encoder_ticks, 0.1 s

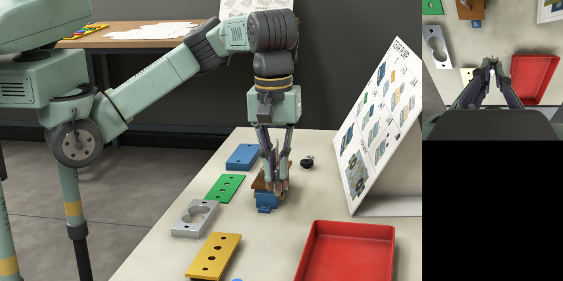R joints -42 116 76 95 63 100 31, 695 -100 989, 0 0 -100, 100 0 0, 9. Torso joints 573. Base. Camera 920 -1076 1406, -31 89 -34, 95 31 -7
1575,3368,2917,3132,2760,3184,2395,9,573,0,0,2048

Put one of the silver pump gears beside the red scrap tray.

1566,3337,2954,3181,2790,3132,2380,0,575,0,0,2048
